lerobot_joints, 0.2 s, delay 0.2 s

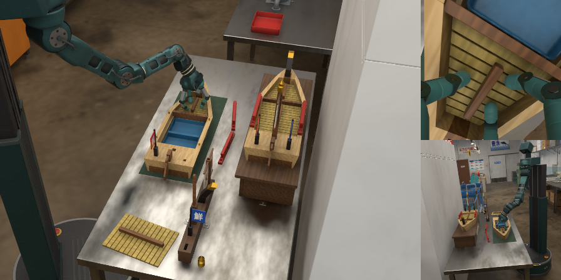R joints -31 37 56 -36 -73 -117, 571 227 62, 2 0 -100, -89 45 -1, 47, tips 0 -39 152, 25 15 151, -24 14 152. Torso joints 727. Base. Camera 214 -1454 1294, 19 74 -64, 97 -23 2
{"j1.pos": -31.5, "j2.pos": 37.1, "j3.pos": 56.3, "j4.pos": -35.5, "j5.pos": -72.6, "j6.pos": -116.9, "grip.pos": 32, "thumb_x.pos": 0.0, "thumb_y.pos": -38.6, "thumb_z.pos": 151.8, "index_x.pos": 25.4, "index_y.pos": 14.6, "index_z.pos": 151.4, "middle_x.pos": -24.0, "middle_y.pos": 13.9, "middle_z.pos": 151.6, "t1.pos": 727.1, "forward.pos": 0.0, "left.pos": 0.0, "turn_left.pos": 0.0}

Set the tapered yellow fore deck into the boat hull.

{"j1.pos": -31.5, "j2.pos": 37.2, "j3.pos": 56.2, "j4.pos": -35.6, "j5.pos": -72.5, "j6.pos": -116.9, "grip.pos": 31, "thumb_x.pos": 0.0, "thumb_y.pos": -29.5, "thumb_z.pos": 152.1, "index_x.pos": 28.4, "index_y.pos": 16.1, "index_z.pos": 152.3, "middle_x.pos": -26.0, "middle_y.pos": 14.8, "middle_z.pos": 152.6, "t1.pos": 727.1, "forward.pos": 0.0, "left.pos": 0.0, "turn_left.pos": 0.0}
